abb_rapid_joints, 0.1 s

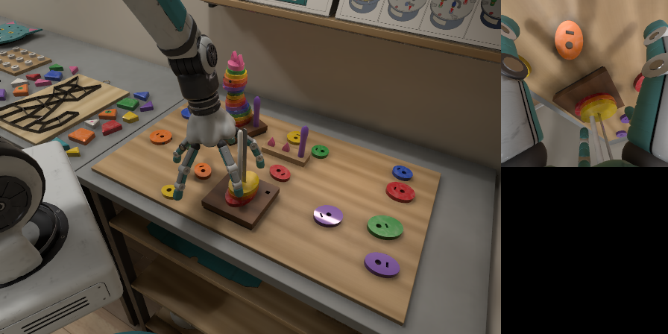R joints -22 13 133 -23 35 101, 436 92 69, 9 -20 -97, 49 -85 22, 158, tips 0 -118 127, 110 -36 131, 50 68 146, -50 68 146, -110 -36 131. Torso joints 677. Base. Camera 157 -409 570, 44 62 -65, 83 -56 3
MoveAbsJ [-22.0,13.4,132.6,-22.7,35.3,101.0], vmax, fine, tool0;
g_MoveTo 158.1;
Set_thumb [0.0,-118.4,126.8];
Set_index [109.5,-35.7,130.6];
Set_middle [49.8,67.7,146.2];
Set_ring [-49.7,67.5,146.4];
Set_little [-109.5,-35.7,130.6];
Set_torso [676.9];
Set_base [0.0,0.0,0.0];

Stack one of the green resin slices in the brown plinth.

MoveAbsJ [-22.0,7.5,133.1,-20.1,40.5,98.2], vmax, fine, tool0;
Set_thumb [0.0,-118.4,126.5];
Set_index [111.2,-36.2,129.1];
Set_middle [49.6,67.6,146.3];
Set_ring [-49.7,67.7,146.3];
Set_little [-111.2,-36.2,129.1];
